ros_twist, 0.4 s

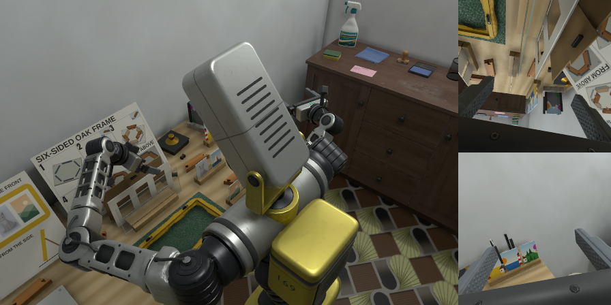R 348 -520 308, 94 -35 -7, -35 -94 2, 110. L 562 8 220, 12 -62 -78, 99 8 9, 110. Base. Camera -233 399 1014, 52 -52 -67, -72 -69 -3

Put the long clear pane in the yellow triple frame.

right_twist: {linear: {x: 0.000, y: 0.000, z: 0.000}, angular: {x: 0.00, y: 0.00, z: 0.00}}
right_gripper: {position: 0.110}
left_twist: {linear: {x: -0.030, y: 0.052, z: 0.005}, angular: {x: 0.10, y: 0.26, z: -0.11}}
left_gripper: {position: 0.110}
cmd_vel: {linear: {x: 0.000, y: 0.000}, angular: {z: 0.000}}
